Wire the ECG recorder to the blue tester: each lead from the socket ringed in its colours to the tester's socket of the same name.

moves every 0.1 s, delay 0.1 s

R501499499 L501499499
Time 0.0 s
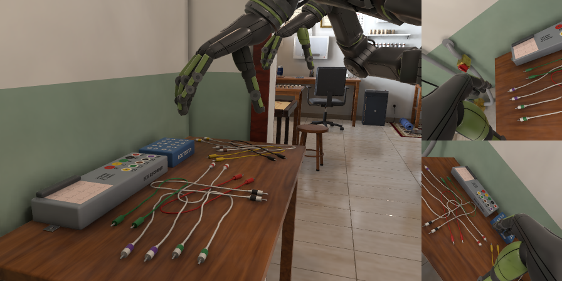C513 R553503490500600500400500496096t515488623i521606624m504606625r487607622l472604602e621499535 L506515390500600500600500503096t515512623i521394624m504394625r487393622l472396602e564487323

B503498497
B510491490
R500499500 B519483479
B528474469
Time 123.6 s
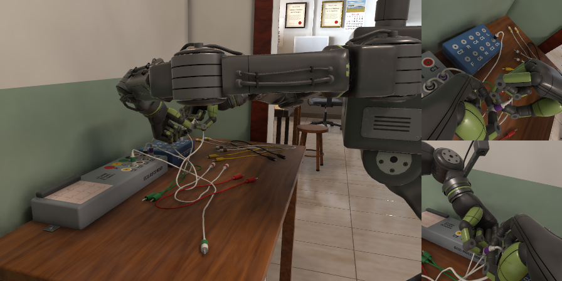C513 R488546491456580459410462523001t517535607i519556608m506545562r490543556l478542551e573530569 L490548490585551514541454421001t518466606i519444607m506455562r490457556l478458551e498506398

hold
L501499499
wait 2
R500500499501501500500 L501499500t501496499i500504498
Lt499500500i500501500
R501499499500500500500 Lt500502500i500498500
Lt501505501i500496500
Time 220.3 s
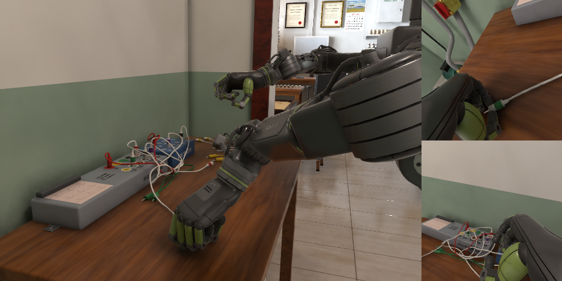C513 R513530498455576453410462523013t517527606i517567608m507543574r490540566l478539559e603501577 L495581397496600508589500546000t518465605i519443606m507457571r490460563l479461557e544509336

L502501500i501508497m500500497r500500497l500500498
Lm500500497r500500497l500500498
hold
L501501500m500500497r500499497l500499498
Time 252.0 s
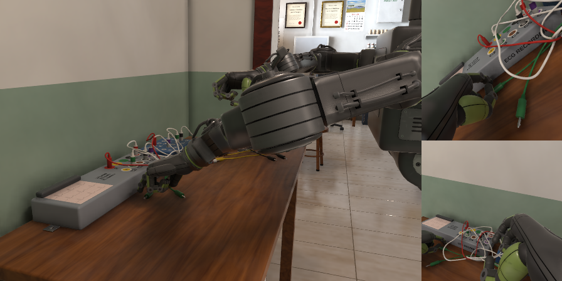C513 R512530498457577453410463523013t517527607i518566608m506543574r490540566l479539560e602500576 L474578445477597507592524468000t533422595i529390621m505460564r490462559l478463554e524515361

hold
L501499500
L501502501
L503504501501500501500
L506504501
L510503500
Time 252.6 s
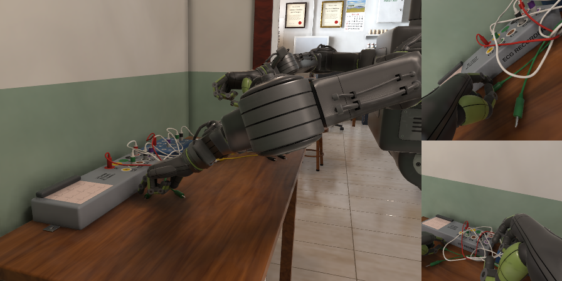C513 R512530499457577453410463523013t517527607i518566608m506543574r490540566l479539560e602500576 L474580446477597508592524468000t533422595i529390621m505460564r490462559l478463554e524516362

L513501499500500501500
L515500498
L514497498
L512494497
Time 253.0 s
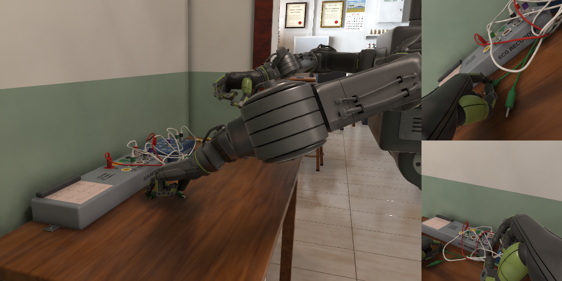C513 R512530498457577453410463523013t517527607i518566608m506543574r490540566l479539560e602500576 L479581445476597508591526469000t533422595i529390621m505460564r490462559l478463554e525517360

L507488497e500491497
L503480497
L504472492
L509469488
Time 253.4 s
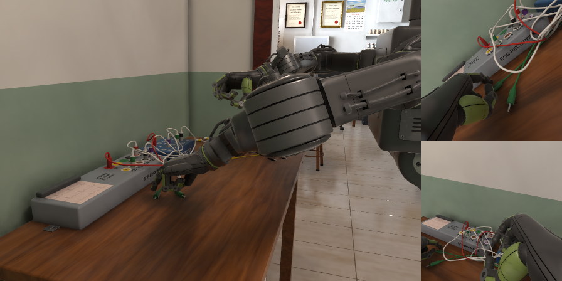C513 R512530498457577453410463523013t517527607i518566608m506543574r490540566l479539560e602500576 L482576444476597508591526469000t533422595i529390621m505460564r490462559l478463554e525514358

L510472487
L509478490
L505487495
hold
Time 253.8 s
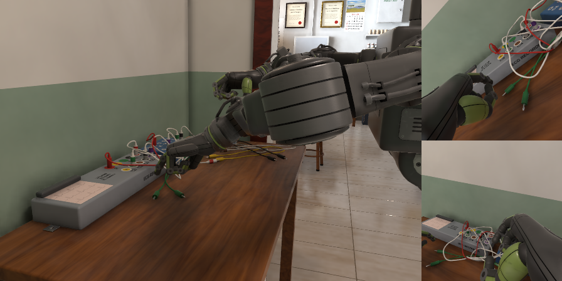C513 R512530498457577453410463523013t517527607i518566608m506543574r490540566l479539560e602500576 L485565439475597508591526468000t533422595i529390621m505460564r490462559l478463554e529509352

L500499500
hold
hold
Lt500507508i498500501m500499501
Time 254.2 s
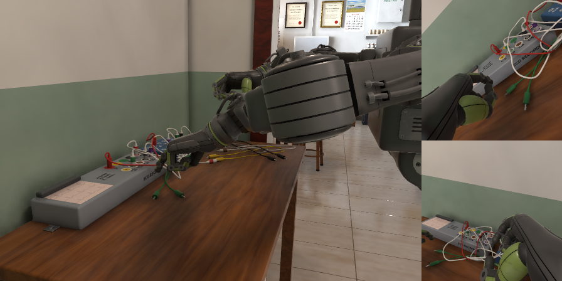C513 R512530499457577453410463523013t517527607i518566608m506543574r490540566l479539560e602500576 L486564439476597508591526468000t533422595i529390621m505460564r490462559l478463554e529509351

Lt497527523i493501502m500499503r500500501
Lt491562531i491503502m501498507r500500502l501500501
Lt485572522i491505502r500499505l501499503
Lt485563506i492504501m501499506
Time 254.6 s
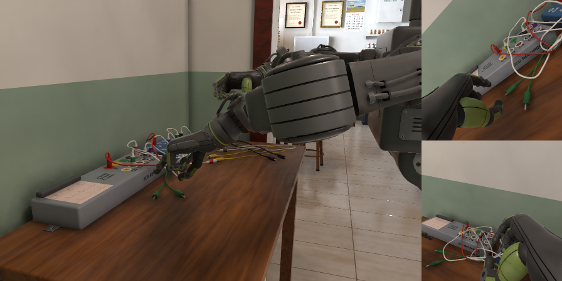C513 R512530498457577453410463523013t517527607i518566608m506543574r490540566l479539560e602500576 L486564439476597508591526468022t528462624i521392623m506459569r490462560l478463555e529509351

Lt490537496i495502500m500498504
Lm500498503l500500501
Lr500499501l500500501
Li500497499
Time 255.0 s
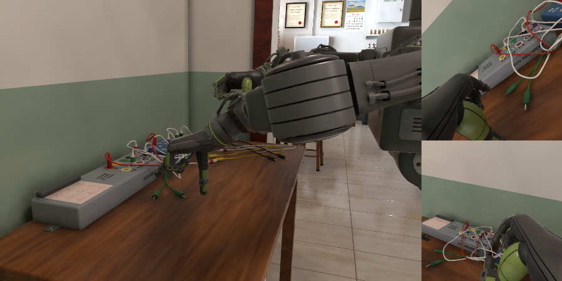C513 R512530498457577453410463523013t517527607i518566608m506543574r490540566l479539560e602500576 L486564439476597508591526468069t515511623i515398625m506457574r490461564l479462558e529509351

Lr500499501l501499501
Lr500499501
Ll500499501
Ll500500501
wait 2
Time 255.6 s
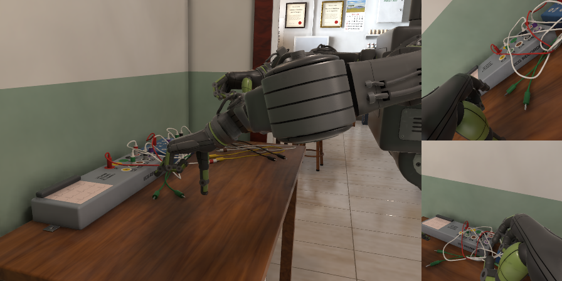C513 R512530498457577453410463523013t517527607i518566608m506543574r490540566l479539560e602500576 L486564439476597508591526468071t515512623i515396624m506456574r490460566l479461560e529509351

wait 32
R502499500 L501494502500497499500t500484501i500512501
R502499499500500501500 L501487505501493498500t500483500
R502499499500500502500 L501477509501487496500t500486497i500512499e487490518
R503499500 L501469512501482495500t500491492i500511489e482484529
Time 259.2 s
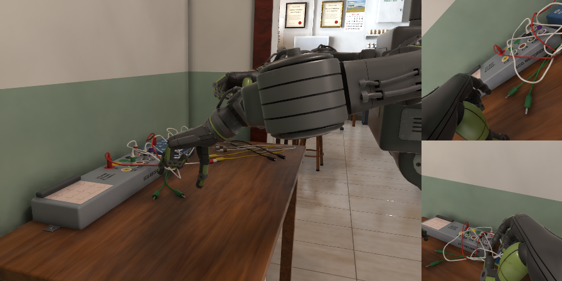C513 R512530498456577453410462523013t517527607i518566608m506543574r490540566l479539560e602500576 L486560440478597507594524475050t515497624i515408625m506456574r490460566l479461560e528508353

L501468516501477494500t501489484i501513482
R501499500 L502473518502474493500t501489486i501510485
L503486519502472492500t500489490i501509492
L502500518503472493500t500490497i501510499
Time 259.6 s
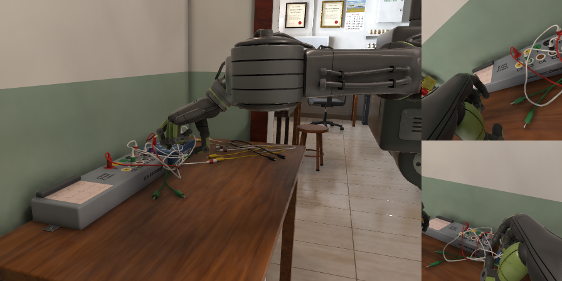C513 R513530498455576453411462523013t517527607i518566608m506543574r490540566l479539560e603501577 L486549447485599504598514510029t517484608i516423608m506456574r490460566l479461560e520503368

L502516517504473494500t500495499i500505500e490511541
L503527515504474494500i501505500e493510537
L502534513504478496500i500503500e496510531
L501537509503484497500t500499500e498514524
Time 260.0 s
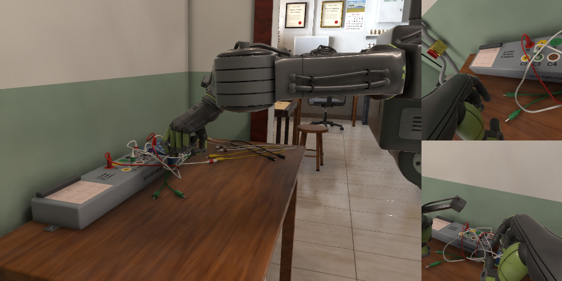C513 R513530498455576453411462523013t517527607i518566608m506543574r490540566l479539560e603501577 L487557454494600505588503548019t516477606i517431608m506456574r490460566l479461560e515506385

L501533505502491498500t501497500i500502500
L501527501501495499500t501496500
L501516500t500498499i500503499
L501510499t500498500i500500499
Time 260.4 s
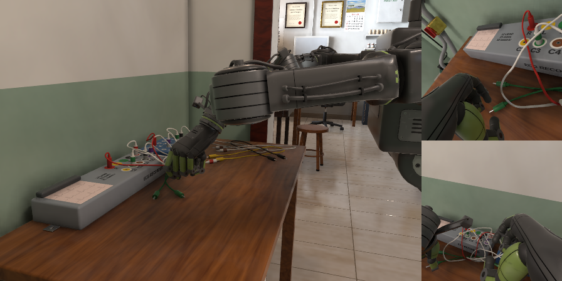C513 R513530498455576453411462523013t517527607i518566608m506543574r490540566l479539560e603501577 L487571457495600507581500559014t517474606i517433608m506456574r490460566l479461560e515512392

Lt500498499i501503499m500500499l500500499
L500501499t500499500i500499500m499500500l500499500
Lm500500501l500499500
L501499499m500500501l500500501
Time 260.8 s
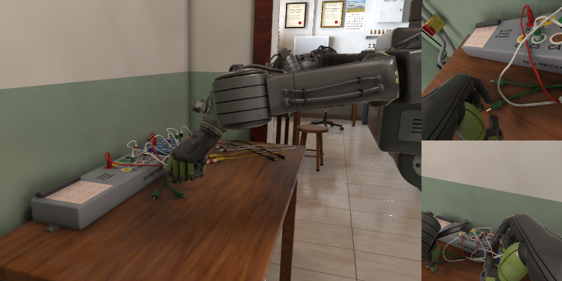C513 R513530498455576453411462523013t517527607i518566608m506543574r490540566l479539560e603501577 L487573457495600507581500559012t517472606i518435607m506456574r490460566l479461559e515514392

hold
hold
R501499498
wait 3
L499502497500501500500
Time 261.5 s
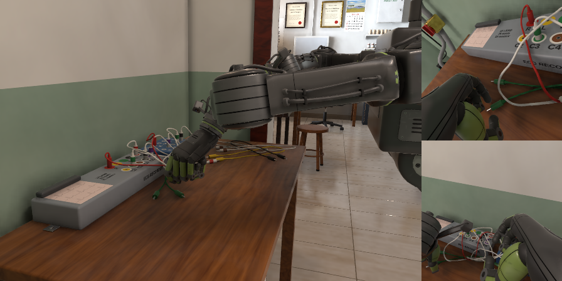C513 R513530498455576453411462523013t517527607i518566608m506543574r490540566l479539560e603501577 L487572457495600507581500559013t517473606i518434607m506456575r490460566l479461560e515514392

L498505494500502500500
L496508490500503501500
L495510488500503501500
L496512490501503500500
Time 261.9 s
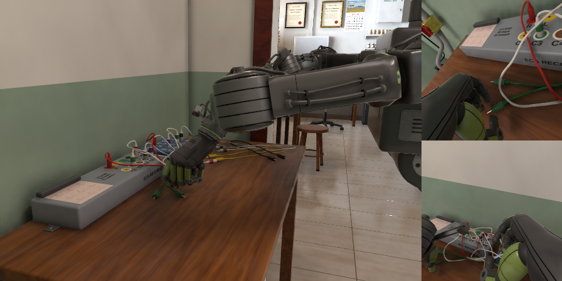C513 R513530498455576453411462523013t517527607i518566608m506543574r490540566l479539560e603501577 L486575454495600507583500556013t517473606i518434607m506456575r490460566l479461560e515514390

L497512493
L499509496
L500506498
L501503499
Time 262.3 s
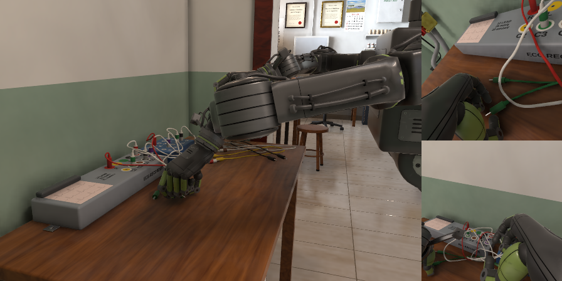C513 R513530498455576453411462523013t517527607i518566608m506543574r490540566l479539560e603501577 L485580452496600508584499554013t517473606i518434607m506456575r490460566l479461560e516517387

hold
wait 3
L500500500
L500501500
L501501499
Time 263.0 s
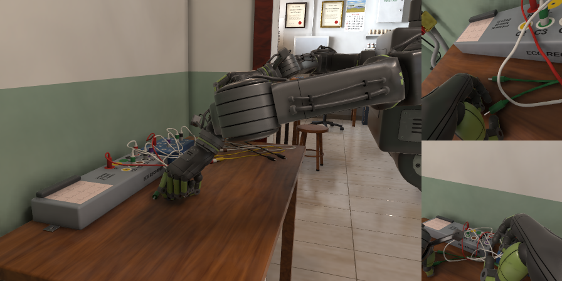C513 R513530498455576453411462523013t517527607i518566608m506543574r490540566l479539560e603501577 L485581452495600508584500555013t517473606i518434607m506456575r490460566l479461560e516517387

L501501499i500500501
hold
Lt500496501i500504501
hold
Li500505500
Lt501497500i501505500
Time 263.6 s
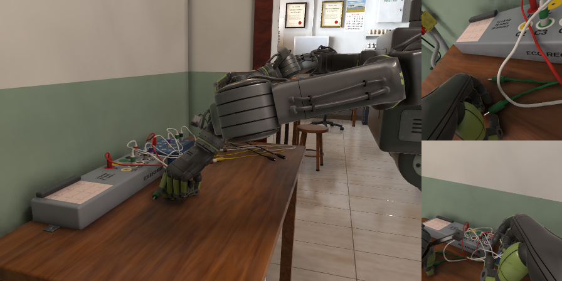C513 R513530498455576453411462523013t517527607i518566608m506543574r490540566l479539560e603501577 L484581452495600508584500555009t517470606i518436608m506456575r490460566l479461560e516518387

Li501505500
Lt500502500i500505500
Lt500504500i500505500
Li500504500
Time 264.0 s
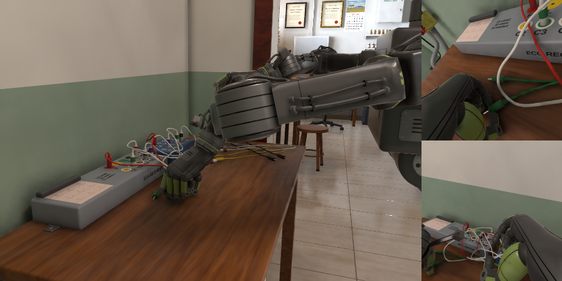C513 R513530498455576453411462523013t517527607i518566608m506543574r490540566l479539560e603501577 L485581452495600508584500555004t518468606i519442607m506456575r490460566l479461560e516518387

Li500504501
Li500504501
Li501504500
L502501500t500497499i500502498m500500499l500500499
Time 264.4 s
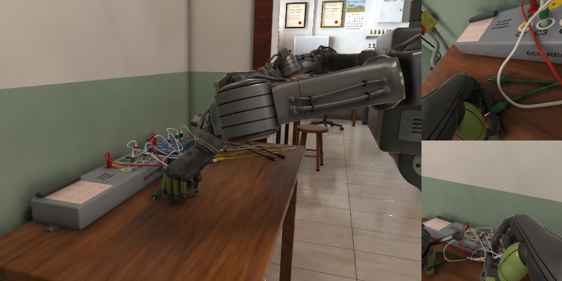C513 R513530498455576453411462523013t517527607i518566608m506543574r490540566l479539560e603501577 L484581452495600508584500555006t517472606i519446608m506456574r490460566l479461560e516517387

Lt501492498i501504497m500500497r500500497l501500497
Lt501490497i501506496
Lm500500497r500500497l501499497
Lt501492496i502509495m500500497r500500497l501500497
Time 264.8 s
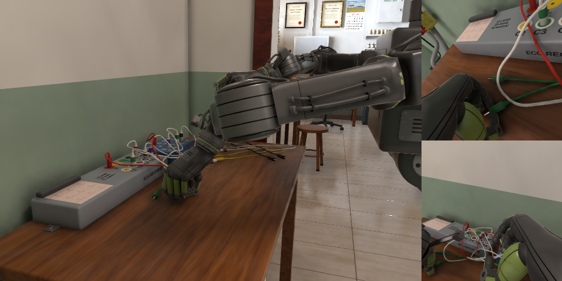C513 R513530498455576453411462523013t517527607i518566608m506543574r490540566l479539560e603501577 L485581452495600508584500555002t518468606i519446607m506456572r490460563l479461558e516518387

Lt500493496i502509495m500500497
Lm500500497r500500497l500500498
hold
Lm500500497r499500497l500500498
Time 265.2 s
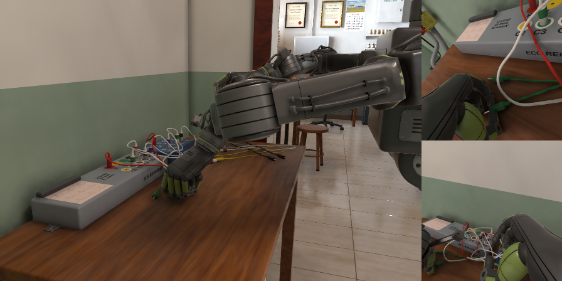C513 R513530498455576453411462523013t517527607i518566608m506543574r490540566l479539560e603501577 L485581452495600508584500555000t518466606i521445608m506456569r491460560l479461555e516518387

hold
Lt501494497m500500497r500499498l500499498
hold
Rt500494501i499506500 L500499498i499510495m500499498
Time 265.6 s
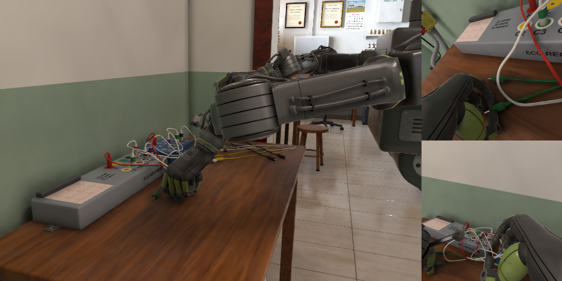C513 R513530498455576453411462523013t517527607i518566608m506543574r490540566l479539560e603501577 L485581452495600508584500555000t518466606i521445608m506456565r490459557l479460552e516518387

L500497498m500499498r499499499l500499499
Rt500495500 L500492499
L501485500500501500500
R501499499 L503479502502504500500t501494496r500498499
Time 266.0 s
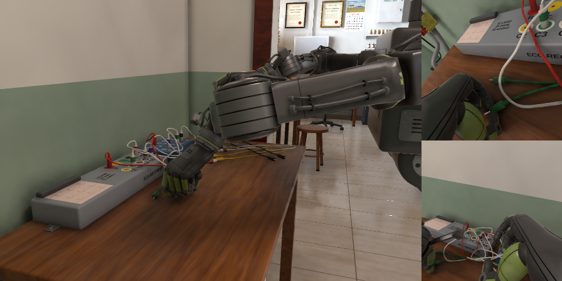C513 R513530498455576453410462523021t517521607i517572608m506543574r490540566l479539560e603501577 L485579452495600508584500555001t518466607i519445608m506455563r490458556l478459551e516517387

L505475505505508499500
L506473509508513498500e501485484
L508472512512518497500
L510473515515521495500
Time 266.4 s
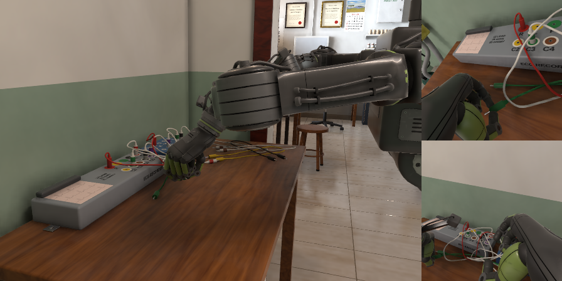C513 R513530498455576453411462523022t517521607i517572608m506543574r490540566l479539560e603501577 L487568455499599517591494541001t519466607i519445608m506455563r490457556l478459551e516512382

L511475516515523494500
L510479517515524493500
L510485517515524492500
L510491518515524491500
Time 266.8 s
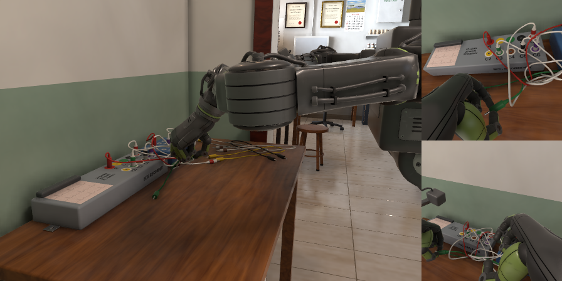C513 R513530498455576453411462523022t517521607i517572608m506543574r490540566l479539560e603501577 L492559463517592535598480505001t519466607i519445608m506455563r490457556l478459551e519510372

L509495518514525489500
L509497519512524488500
L509495519511523488500e498507508
R500500498 L509494519510522488500e495507517
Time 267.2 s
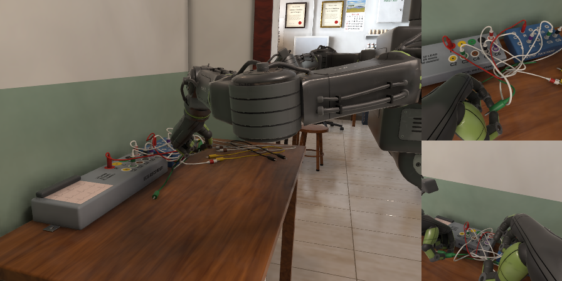C513 R513530498455576453411462523022t517521607i517572608m506543574r490540566l479539560e602501576 L497556471545580540588467466001t519466607i519445608m506455563r490457556l478459551e520513369

R499502494 L508492518508521488500
R497506489 L509491517506520488500
R495511483 L509489517506520487500
R493514478 L509489517506519488500t498494496
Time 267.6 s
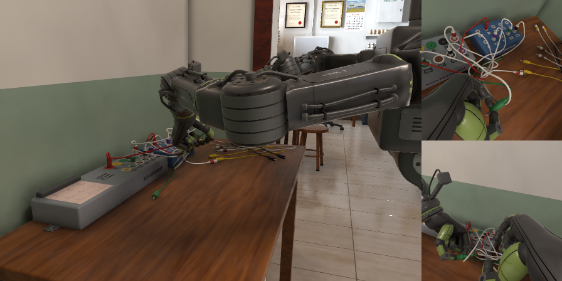C513 R511532495455576453410462523022t517521607i517572608m506543574r490540566l479539560e600502575 L501552479570565530566458438001t519466607i519445608m506455563r490457556l478459551e518516378

R492514477 L508491515505516490500t499491495i502512494
R494511480500500501500 L507492511503513492500
R496508486 L506494507502509495500
R498504493e492502495 L504496504501505497500
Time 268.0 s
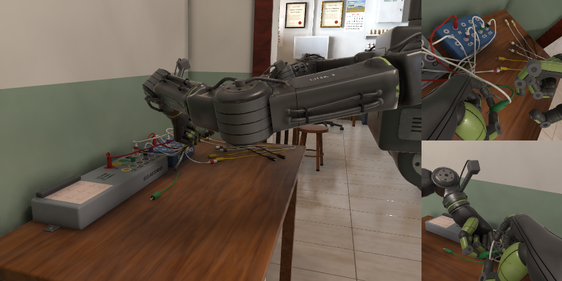C513 R508538486455576453411462523022t517521607i517572608m506543574r490540566l479539560e590508571 L504548484584553516544454423001t518466606i521445609m506455563r490457556l478459551e516519392

hold
R501499499
hold
hold
